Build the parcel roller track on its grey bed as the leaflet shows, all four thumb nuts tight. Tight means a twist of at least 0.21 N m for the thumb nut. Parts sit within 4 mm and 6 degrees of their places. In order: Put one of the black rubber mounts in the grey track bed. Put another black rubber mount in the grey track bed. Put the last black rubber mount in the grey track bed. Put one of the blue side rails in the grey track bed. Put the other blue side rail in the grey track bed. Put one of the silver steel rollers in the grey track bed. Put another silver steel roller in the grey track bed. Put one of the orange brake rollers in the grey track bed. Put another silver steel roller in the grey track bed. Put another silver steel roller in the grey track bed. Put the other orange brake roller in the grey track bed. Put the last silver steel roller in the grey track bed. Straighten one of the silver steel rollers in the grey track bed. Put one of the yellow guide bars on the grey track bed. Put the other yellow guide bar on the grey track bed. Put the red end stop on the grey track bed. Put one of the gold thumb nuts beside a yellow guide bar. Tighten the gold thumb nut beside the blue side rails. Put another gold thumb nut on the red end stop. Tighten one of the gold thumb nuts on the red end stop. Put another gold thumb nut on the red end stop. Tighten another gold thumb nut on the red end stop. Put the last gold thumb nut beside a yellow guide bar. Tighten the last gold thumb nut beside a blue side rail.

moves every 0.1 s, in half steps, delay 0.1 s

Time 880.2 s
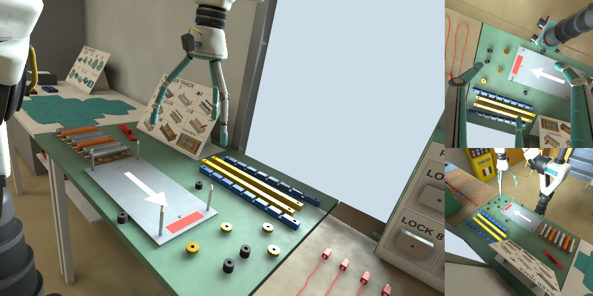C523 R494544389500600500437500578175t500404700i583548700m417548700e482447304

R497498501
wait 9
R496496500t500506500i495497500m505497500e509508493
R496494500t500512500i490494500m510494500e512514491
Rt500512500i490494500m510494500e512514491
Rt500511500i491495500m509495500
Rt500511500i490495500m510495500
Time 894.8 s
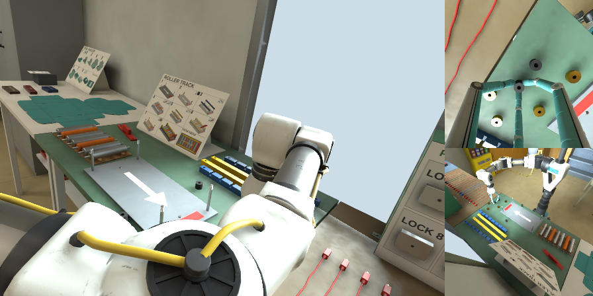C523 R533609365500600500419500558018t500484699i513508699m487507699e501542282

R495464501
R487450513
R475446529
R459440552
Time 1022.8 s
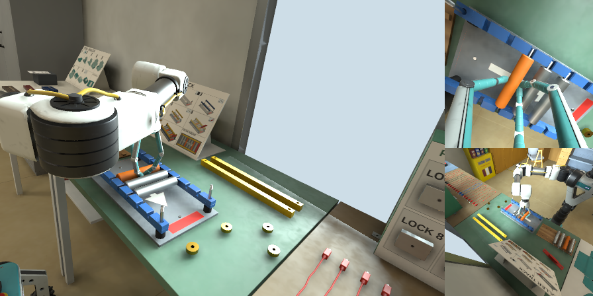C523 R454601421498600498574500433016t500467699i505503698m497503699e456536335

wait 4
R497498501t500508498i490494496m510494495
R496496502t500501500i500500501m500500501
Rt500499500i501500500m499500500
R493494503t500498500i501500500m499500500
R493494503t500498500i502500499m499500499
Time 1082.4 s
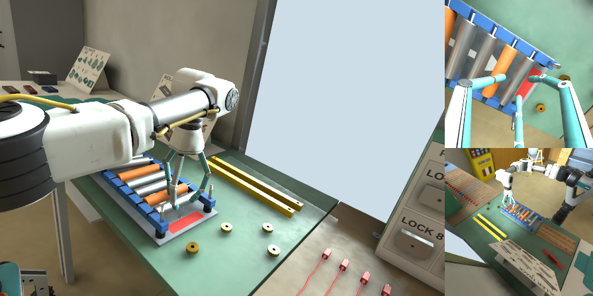C523 R489597391499600500575500434055t500459700i527515700m474516699e447535313

Rt500499499
hold
hold
hold
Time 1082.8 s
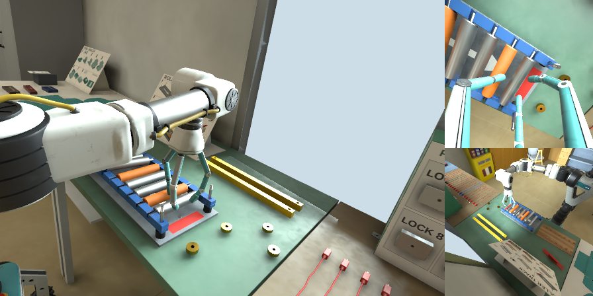C523 R489597391499600500575500434056t500458699i527515700m474516699e447535313

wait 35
R497480501
R495462501t500502500i504503499m496502500
R484452511t500505500
R468456523500502500500i503502500
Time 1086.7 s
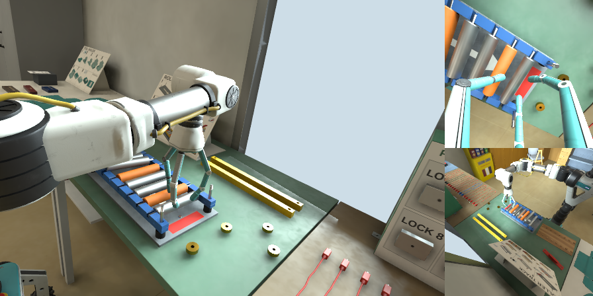C523 R488594391499600500575500434058t500459699i528516699m472517699e447534313

R445460541t500505500
R424464557497502501500i494497499m505497499
R410468567496504502500t500501500i501500500m499500500
R403472572i502501500e521492550
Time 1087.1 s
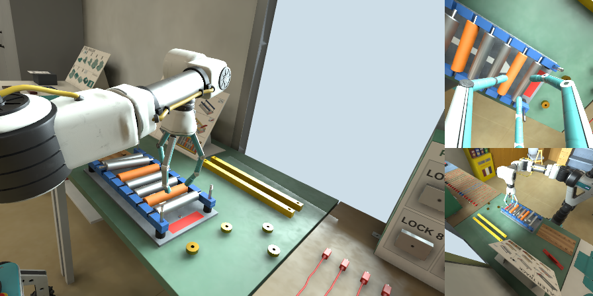C523 R479587398499600499575500433053t500465699i527516699m472516699e450533319

R400476573498504503500e521490555
R397480574498504503500e520492559
R399484575498504503500e521496566
R400488573498504503500e519498572
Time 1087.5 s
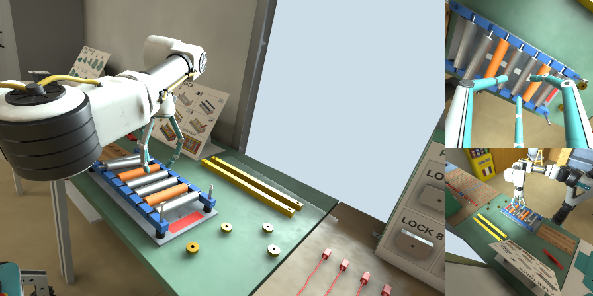C523 R462583412498600497573500431058t500464699i531518699m469517699e454531330

R408492568e516500566
R420496559498502503500
R438504544
R456510530499502502500
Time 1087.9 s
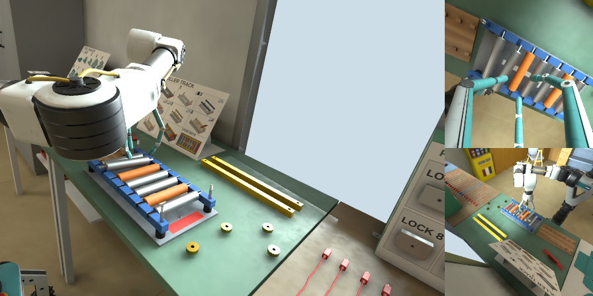C523 R446582424496600496572500430058t500464699i531518699m469517699e457531342

R476508516
hold
hold
hold
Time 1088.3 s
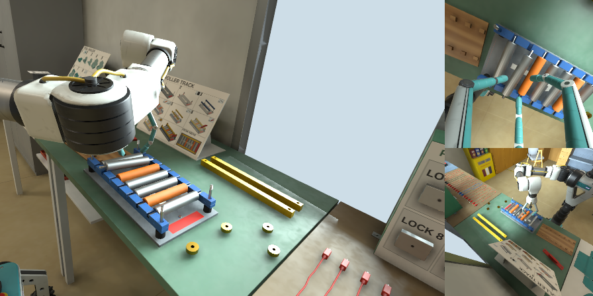C523 R443584427496600496571500430058t500464699i531518699m469517699e458531345

hold
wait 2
R497510501500502500500i499500500m501500500
R497524501t500505499i493496499m507496499
R497532501500502500500t500502500i499499500m501499500
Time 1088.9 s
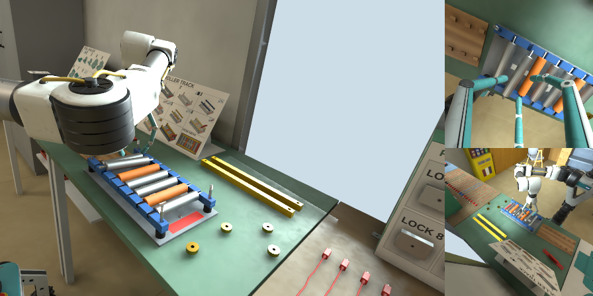C523 R443586427496600496571500429055t500465699i529517699m471517699e458532344

R498532499501502498500t500503500i496498500m504498500
R497528501t500509499i489494498m511494498
R497526501t500501500i500500501m499501500
R497522501i504502501m496502501
